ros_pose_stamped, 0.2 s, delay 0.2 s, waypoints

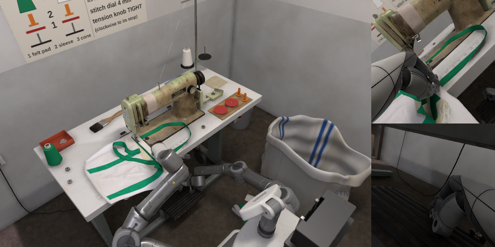R 809 -86 115, 33 45 -83, 85 24 48, 0, tips 23 48 86, 18 53 135, 7 47 80, -11 44 71. L 587 109 777, 30 -7 -95, -91 27 -31, 0, tips 18 -47 133, 26 -57 136, 6 -53 135, -11 -46 62. Base. Camera -171 599 1776, 57 -49 -66, -68 -73 -4
right_pose: {position: {x: 0.8091, y: -0.0864, z: 0.1150}, orientation: {x: 0.540, y: 0.788, z: 0.294, w: 0.010}}
right_gripper: {position: 0.0000}
right_thumb: {thumb_x: 0.0226, thumb_y: 0.0479, thumb_z: 0.0865}
right_index: {index_x: 0.0184, index_y: 0.0528, index_z: 0.1349}
right_middle: {middle_x: 0.0066, middle_y: 0.0468, middle_z: 0.0803}
right_ring: {ring_x: -0.0106, ring_y: 0.0437, ring_z: 0.0713}
left_pose: {position: {x: 0.5867, y: 0.1085, z: 0.7767}, orientation: {x: -0.591, y: 0.791, z: -0.121, w: 0.101}}
left_gripper: {position: 0.0000}
left_thumb: {thumb_x: 0.0181, thumb_y: -0.0472, thumb_z: 0.1332}
left_index: {index_x: 0.0261, index_y: -0.0566, index_z: 0.1357}
left_middle: {middle_x: 0.0062, middle_y: -0.0527, middle_z: 0.1350}
left_ring: {ring_x: -0.0111, ring_y: -0.0458, ring_z: 0.0623}
base: {forward: 0.0000, left: 0.0000, turn_left: 0.000}

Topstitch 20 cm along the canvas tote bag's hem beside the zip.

right_pose: {position: {x: 0.8067, y: -0.0887, z: 0.0954}, orientation: {x: 0.546, y: 0.787, z: 0.286, w: 0.010}}
right_thumb: {thumb_x: 0.0228, thumb_y: 0.0488, thumb_z: 0.0870}
right_index: {index_x: 0.0184, index_y: 0.0508, index_z: 0.1338}
right_middle: {middle_x: 0.0068, middle_y: 0.0472, middle_z: 0.0809}
right_ring: {ring_x: -0.0106, ring_y: 0.0437, ring_z: 0.0712}
left_pose: {position: {x: 0.6009, y: 0.1085, z: 0.7737}, orientation: {x: -0.591, y: 0.791, z: -0.119, w: 0.100}}
left_thumb: {thumb_x: 0.0177, thumb_y: -0.0512, thumb_z: 0.1320}
left_index: {index_x: 0.0249, index_y: -0.0528, index_z: 0.1344}
left_middle: {middle_x: 0.0060, middle_y: -0.0491, middle_z: 0.1332}
left_ring: {ring_x: -0.0111, ring_y: -0.0458, ring_z: 0.0622}
base: {forward: 0.0001, left: -0.0005, turn_left: 0.001}
